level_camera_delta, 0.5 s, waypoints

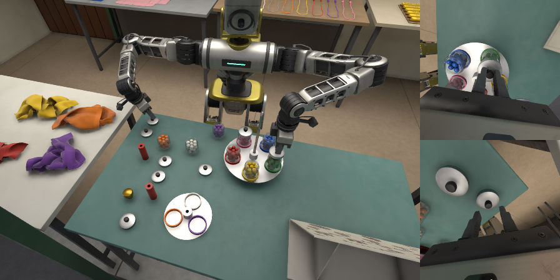R -301 777 836, 27 94 21, -59 -1 81, 41. L 240 674 532, 0 100 0, -20 0 -98, 16. Base. Camera 832, -1 76 65, 100 2 0

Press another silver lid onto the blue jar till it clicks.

R500525499500500500468 L501529500501500499493 B500500500
